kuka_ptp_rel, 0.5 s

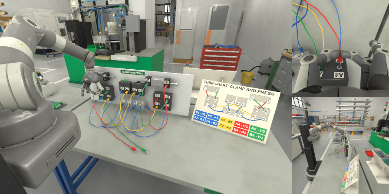R joints -43 69 -47 70 -109 -73 109, 709 210 928, 0 0 -100, 13 99 0, 2, tips 0 -14 158, 30 95 176, 0 11 160, -30 95 176. Torso joints 874. Base. Camera -166 -378 1392, 87 19 -45, 21 -98 -2

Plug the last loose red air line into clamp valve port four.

PTP_REL {A1 1.02, A2 1.12, A3 -0.10, A4 -2.16, A5 0.24, A6 -0.02, A7 1.82}
GRIP(0.0)
